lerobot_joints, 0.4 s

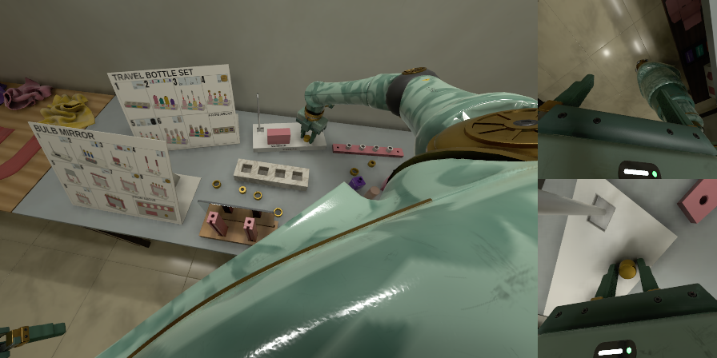R joints 58 55 -86 58 104 -68 100, 454 -491 42, 0 0 -100, -97 -23 0, 35. L joints -38 81 18 131 96 -91 66, 270 398 187, 0 -1 -100, 0 -100 1, 110. Torso joints 438. Base. Head -35 60. Camera 91 -38 658, 41 -29 -87, -57 -82 0
{"right_j1.pos": 58.4, "right_j2.pos": 54.7, "right_j3.pos": -86.4, "right_j4.pos": 58.3, "right_j5.pos": 104.4, "right_j6.pos": -68.4, "right_j7.pos": 100.0, "right_grip.pos": 32, "left_j1.pos": -38.4, "left_j2.pos": 81.1, "left_j3.pos": 18.4, "left_j4.pos": 130.7, "left_j5.pos": 96.4, "left_j6.pos": -91.3, "left_j7.pos": 65.7, "left_grip.pos": 100, "t1.pos": 437.6, "forward.pos": 0.0, "left.pos": 0.0, "turn_left.pos": 0.0, "pan.pos": -34.9, "tilt.pos": 60.0}

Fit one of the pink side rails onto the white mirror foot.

{"right_j1.pos": 58.7, "right_j2.pos": 55.3, "right_j3.pos": -86.4, "right_j4.pos": 59.3, "right_j5.pos": 104.4, "right_j6.pos": -68.9, "right_j7.pos": 100.6, "right_grip.pos": 36, "left_j1.pos": -38.5, "left_j2.pos": 81.1, "left_j3.pos": 18.5, "left_j4.pos": 130.7, "left_j5.pos": 96.4, "left_j6.pos": -91.4, "left_j7.pos": 65.6, "left_grip.pos": 100, "t1.pos": 437.6, "forward.pos": 0.1, "left.pos": 0.2, "turn_left.pos": 0.0, "pan.pos": -34.9, "tilt.pos": 59.9}
